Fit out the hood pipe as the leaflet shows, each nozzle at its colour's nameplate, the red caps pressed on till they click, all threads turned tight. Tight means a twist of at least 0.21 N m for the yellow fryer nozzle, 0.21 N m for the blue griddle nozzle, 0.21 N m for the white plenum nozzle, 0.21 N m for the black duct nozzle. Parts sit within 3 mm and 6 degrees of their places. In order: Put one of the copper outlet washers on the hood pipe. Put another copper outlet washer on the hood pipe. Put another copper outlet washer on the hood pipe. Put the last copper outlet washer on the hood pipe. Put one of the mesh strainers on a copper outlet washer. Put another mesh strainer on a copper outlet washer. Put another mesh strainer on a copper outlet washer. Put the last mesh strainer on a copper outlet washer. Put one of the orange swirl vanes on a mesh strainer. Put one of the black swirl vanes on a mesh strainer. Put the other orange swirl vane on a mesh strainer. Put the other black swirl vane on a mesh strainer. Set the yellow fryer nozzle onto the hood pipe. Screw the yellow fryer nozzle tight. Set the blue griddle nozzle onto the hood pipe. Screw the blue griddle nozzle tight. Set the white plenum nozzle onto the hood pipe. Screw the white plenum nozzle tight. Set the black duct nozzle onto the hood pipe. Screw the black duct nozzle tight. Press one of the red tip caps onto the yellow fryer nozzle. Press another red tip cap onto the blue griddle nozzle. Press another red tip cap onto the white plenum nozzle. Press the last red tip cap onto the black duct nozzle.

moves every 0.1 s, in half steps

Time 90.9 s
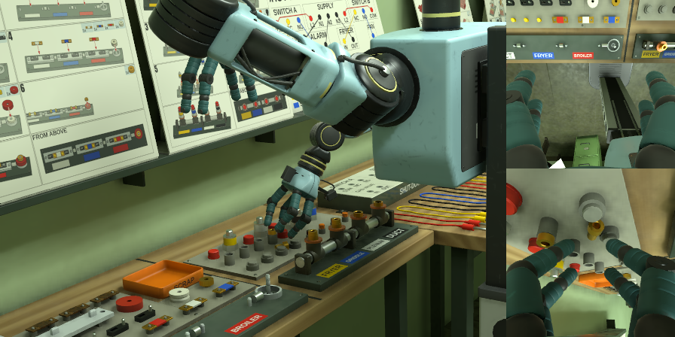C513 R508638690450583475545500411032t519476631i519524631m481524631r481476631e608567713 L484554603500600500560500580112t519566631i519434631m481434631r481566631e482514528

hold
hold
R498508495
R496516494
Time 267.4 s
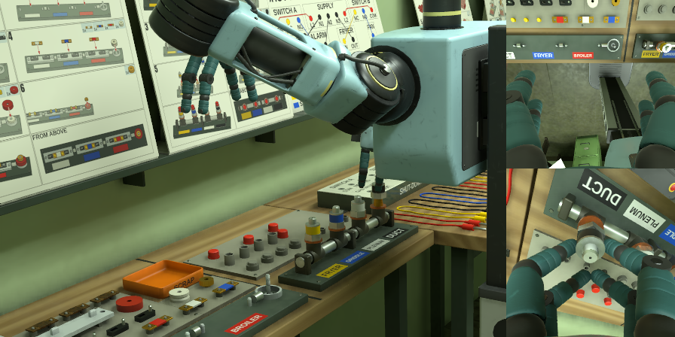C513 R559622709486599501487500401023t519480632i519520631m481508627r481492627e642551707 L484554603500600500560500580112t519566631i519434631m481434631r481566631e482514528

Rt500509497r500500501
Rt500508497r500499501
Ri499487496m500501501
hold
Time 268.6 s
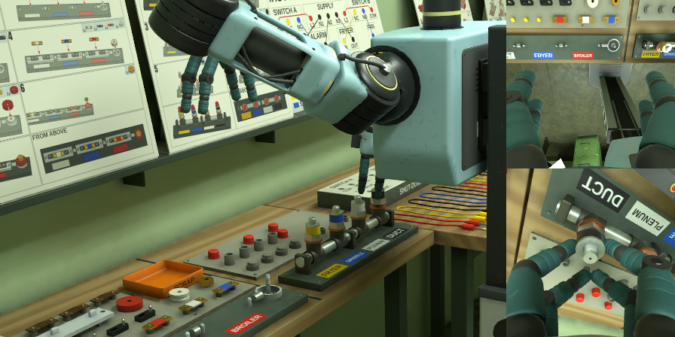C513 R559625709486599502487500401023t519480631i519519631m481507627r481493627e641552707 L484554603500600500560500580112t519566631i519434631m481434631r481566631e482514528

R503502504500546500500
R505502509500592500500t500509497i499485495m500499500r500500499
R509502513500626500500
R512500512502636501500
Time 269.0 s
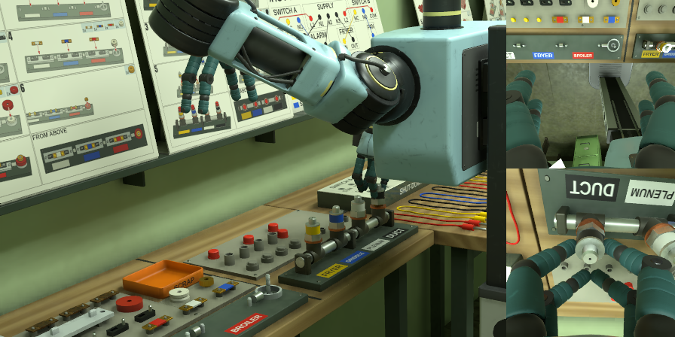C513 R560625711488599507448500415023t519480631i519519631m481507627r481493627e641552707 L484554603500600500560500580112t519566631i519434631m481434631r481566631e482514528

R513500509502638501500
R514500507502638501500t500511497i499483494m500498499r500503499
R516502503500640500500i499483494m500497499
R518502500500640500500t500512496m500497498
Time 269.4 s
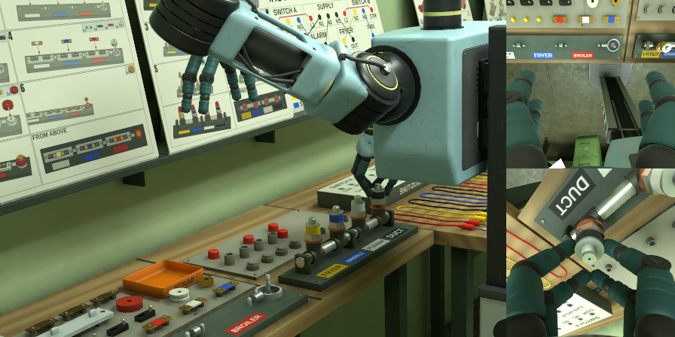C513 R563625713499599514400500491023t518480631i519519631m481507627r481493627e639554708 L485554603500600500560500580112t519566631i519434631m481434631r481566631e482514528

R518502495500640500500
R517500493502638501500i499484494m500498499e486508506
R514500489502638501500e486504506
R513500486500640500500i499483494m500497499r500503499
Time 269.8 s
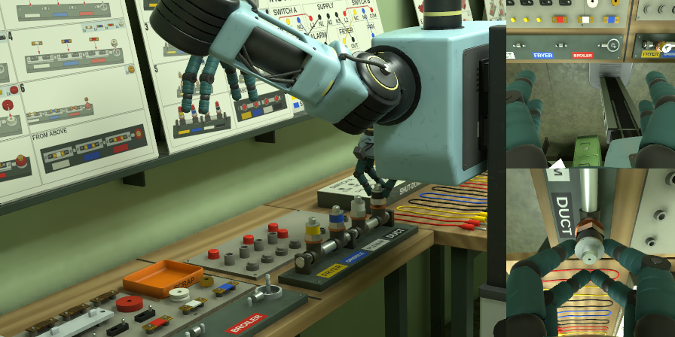C513 R566625712509599510426500567023t518480631i519519631m481507627r481493627e636556709 L485554603500600500560500580112t519566631i519434631m481434631r481566631e482514528

R511500483500640500500
R507502481500640500500
R503502481500640500500
R498500481500640500500
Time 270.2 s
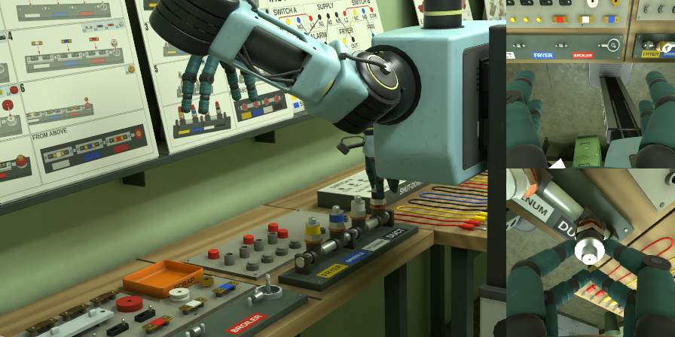C513 R568625709514599500500500600023t518480631i519519631m481506627r481493627e635556709 L485554603500600500560500580112t519566631i519434631m481434631r481566631e482514528

R495500482500638500500
R491500482500638500500i499483494m500498499
R487500485500640500500i499484494r500502499
R486502487500632500500i499483494
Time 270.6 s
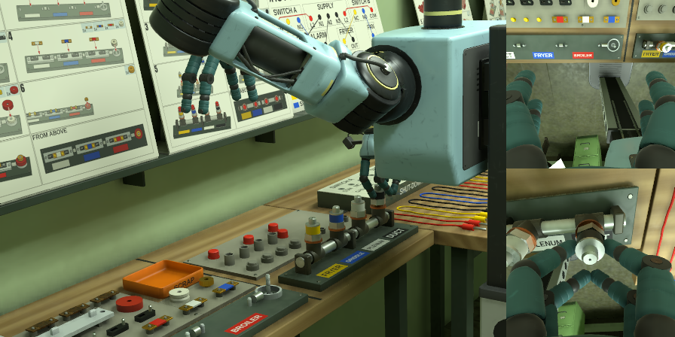C513 R567625705510599490574500567023t518480631i519519631m481507627r481493627e636556709 L485554603500600500560500580112t519566631i519434631m481434631r481566631e482514528

R490500493500594500500t501511497i499483494
Ri498483494
Ri498483494m500497499
Ri498483494
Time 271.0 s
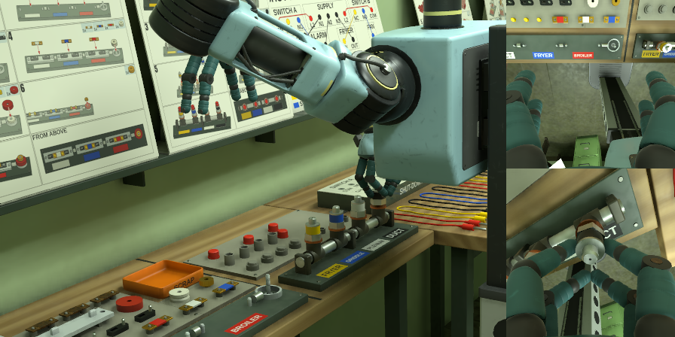C513 R566625704506599487591500542023t519480631i519519631m481507627r481493627e637556709 L484554603500600500560500580112t519566631i519434631m481434631r481566631e482514528

Ri498483494m500498499
Ri498484494
R500498500i498484494m500499499r500501499
Ri498484494
Rt500510497i498484494
Ri498484494
R501498498i498484494
Ri498484494
Ri498484494
Ri498484494
R500500500t500507498i499488496r500501500
Rt500502499i500497499m500499500
R499502502500502500500t500499500i500501500m500501500r500499500
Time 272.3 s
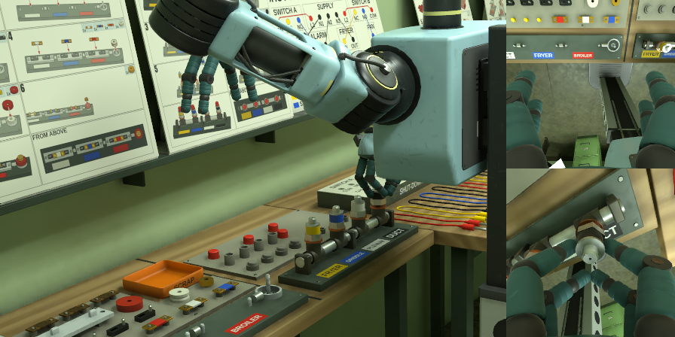C513 R566625704506599487591500542025t519479631i519520631m481507627r481493627e637556709 L484554603500600500560500580112t519566631i519434631m481434631r481566631e482514528

Rt500497500i500503500m500504500r500497500
Rt500495500i500505500m500507501r500493501
Rt500491500i500509500m500515503r500485503
R503500499502496501500t500495500i500506500m500515503r500485503
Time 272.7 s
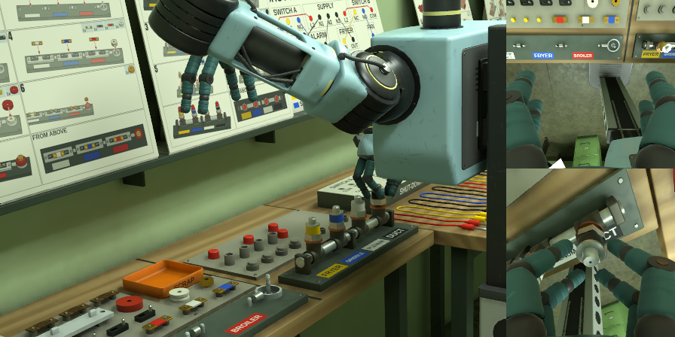C513 R565626705506599487591500541038t519472631i519527631m481517629r481483629e637556709 L484554603500600500560500580112t519566631i519434631m481434631r481566631e482514528

R505500498502476501500t500498500i500503500m500513503r500488503
R506498501502448501500r500492502
R509498504500414500500
R512498508500386500500
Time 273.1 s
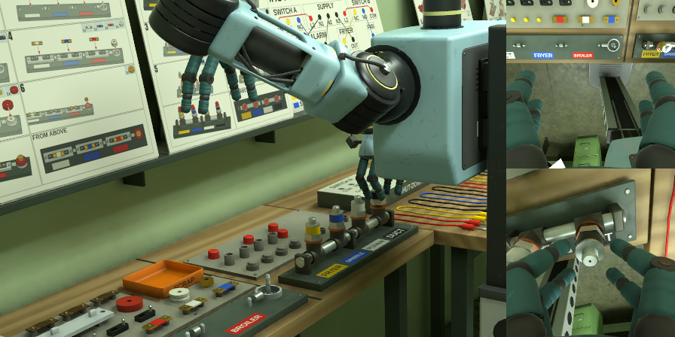C513 R566626705509599490577500564040t519472631i519528631m481526631r481474631e637556709 L484554603500600500560500580112t519566631i519434631m481434631r481566631e482514528

R510500512500370500500m500502500
R509500513502364501500
R505500516501362503500m500501500
R503498517499362502500
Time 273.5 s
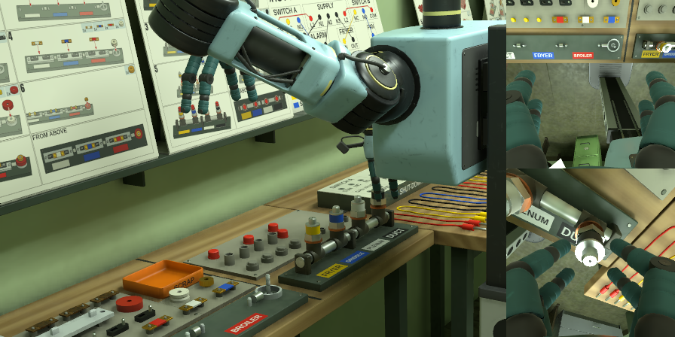C513 R568626708513599499508500600040t519472631i519528631m481528631r481473631e636557709 L484554603500600500560500580112t519566631i519434631m481434631r481566631e482514528

R498498517500362500500
R493498514500362500500
R489500513500362500500
R488500512499364502500
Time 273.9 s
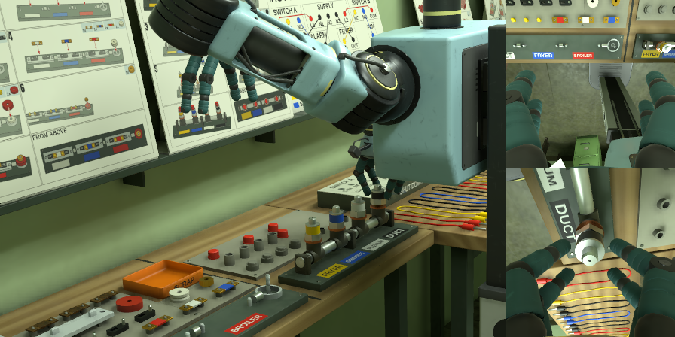C513 R567626711509599508431500573040t519472631i519528631m481528631r481473631e637556709 L484554603500600500560500580112t519566631i519434631m481434631r481566631e482514528

R487500509499364502500
R484498505499362502500
R482498500500362500500
R481498497500362500500
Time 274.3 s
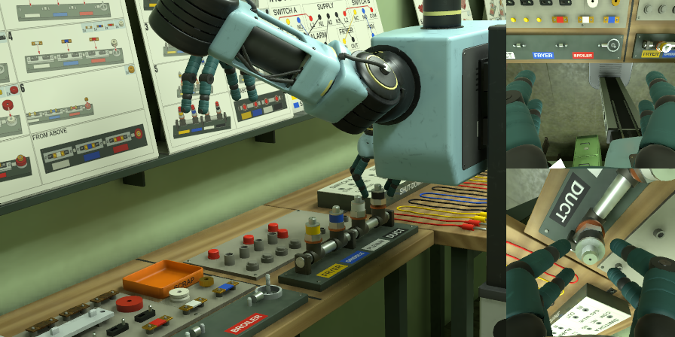C513 R563626713499599511401500488040t519472631i519528631m481528631r481473631e638555708 L484554603500600500560500580112t519566631i519434631m481434631r481566631e482514528

R483500494500362500500
R485500490500362500500
R486498487500362500500
R488498483499364497500
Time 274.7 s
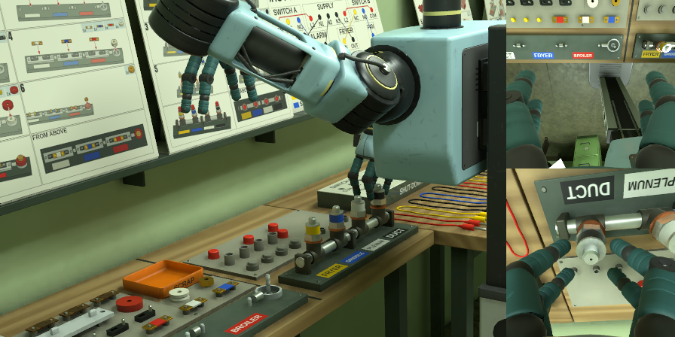C513 R560626711491599506442500419040t519472631i519528631m481528631r481473631e639554708 L484554603500600500560500580112t519566631i519434631m481434631r481566631e482514528

R492498480501364498500
R494500479501362498500
R499500479500362500500
R503498479501362498500
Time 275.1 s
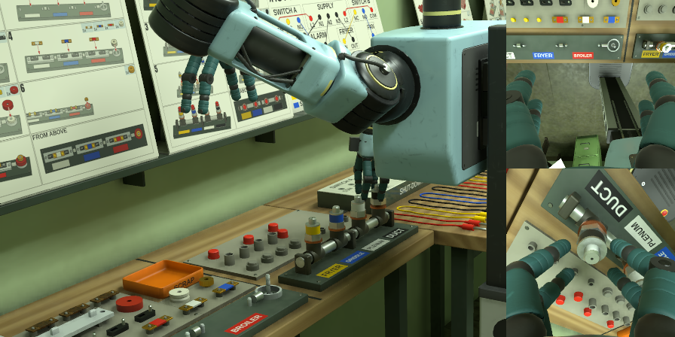C513 R559626708491600498521500402040t519472631i519528631m481528631r481473631e639554708 L484554603500600500560500580112t519566631i519434631m481434631r481566631e482514528

R510498480501362498500
R513498482501362498500e494498504
R514500485501362498500e496496505
R515500487500374500500
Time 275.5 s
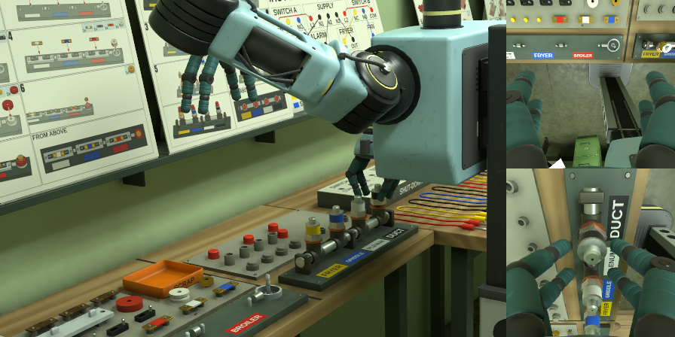C513 R561626705496600493586500449040t519472631i519528631m481528631r481473631e638554708 L484554603500600500560500580112t519566631i519434631m481434631r481566631e482514528

R511500492500414500500
R507498495500456500500
R504498497
hold
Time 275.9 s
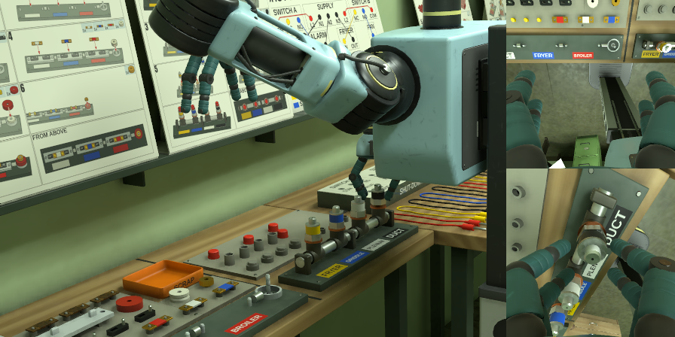C513 R562626704498600492597500476040t519472631i519528631m481528631r481473631e638554708 L484554603500600500560500580112t519566631i519434631m481434631r481566631e482514528

hold
Rt500501500i500498500m500499500r500501500
Rt500511500i500489500m500490500r500505500
Ri500494500
Rt500505500i500494500m500495500r500505500
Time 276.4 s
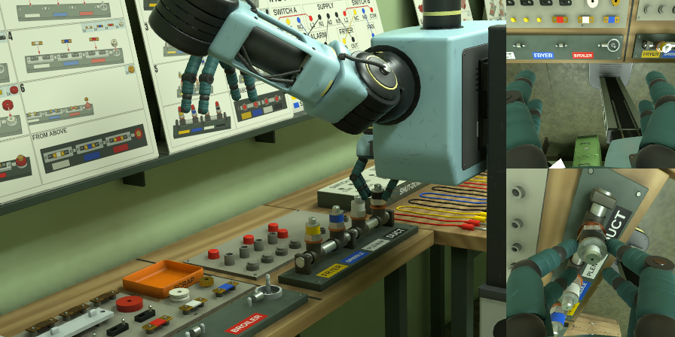C513 R562626704498600492597500475027t519480631i519523632m481521631r481476631e638554708 L484554603500600500560500580112t519566631i519434631m481434631r481566631e482514528

Rt500501500i500499499m500496500r500505500
Rr500505500
R501500498500504500500t500508497i500488496m500490497r500509497
R498500499500518500500t500515495i500478492m500481492r500517493
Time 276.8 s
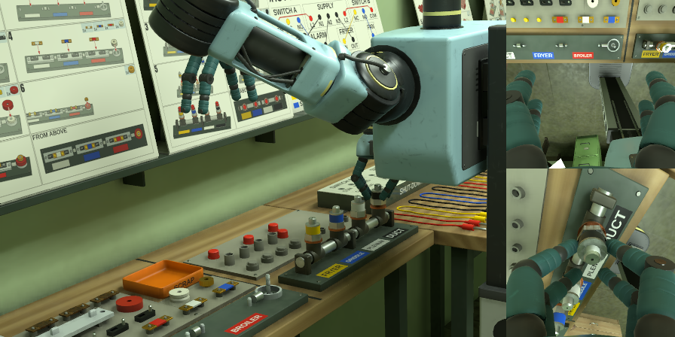C513 R562626704498600492597500474025t519481631i519522631m481514630r481484630e638554708 L484554603500600500560500580112t519566631i519434631m481434631r481566631e482514528

R496498500500538500500t500517493i500473489m500478489r500521490
R491498505500574500500t500515494i500475490m500486493r500514493
R488498507500606500500t500514495i500478492m500495498r500506498
R488498512502628501500t500512496i500480493m500497499r500503499
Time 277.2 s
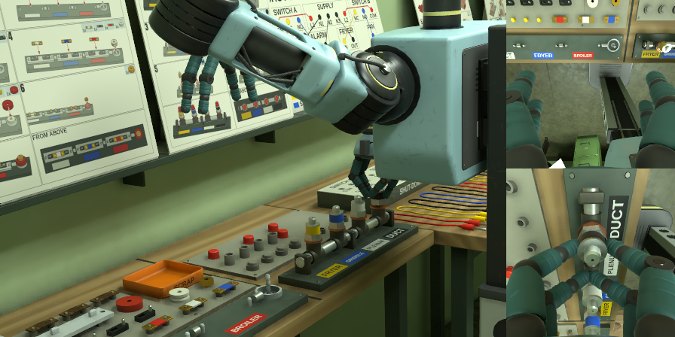C513 R561626705495600493580500441023t518482631i519521631m481505626r481493626e638554708 L484554603500600500560500580112t519566631i519434631m481434631r481566631e482514528

R490498515502638501500t500511497i500482494m500499500r500502500
R494498517500640500500t500509497i500483495m500500501r500501500
R496498518500642500500t500509497i500485495m500501500r500499500
R500498518500642500500t500508498i500486496m500502501r500498501
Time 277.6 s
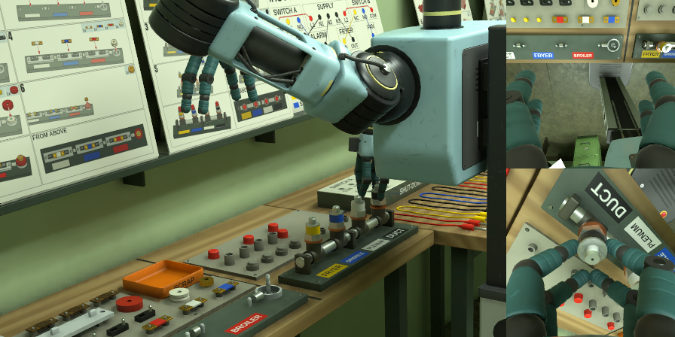C513 R559626709492600500499500400024t518482631i519522631m481506627r481491627e638554708 L484554603500600500560500580112t519566631i519434631m481434631r481566631e482514528

R505498518502642501500t500507498i500488497m500503501r500497501
R508498515502640501500t500506498i500489497m500503501r500497501
R512500512500640500500m500503501r500497501
R515500510500640500500i500490497m500503501r500497501
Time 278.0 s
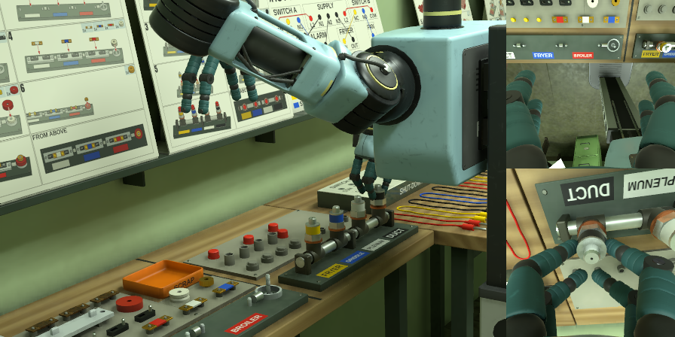C513 R561626712495600506425500434024t518481631i519521631m481509628r481488628e638554708 L484554603500600500560500580112t519566631i519434631m481434631r481566631e482514528

R519500507500642500500i500489497m500501500r500499500
R519498503500642500500t500509497i500488496m500498499r500502499
R521498499500642500500t500510497i500487496m500496499r500504499
R521500494500640500500i500486496m500496499r500504499
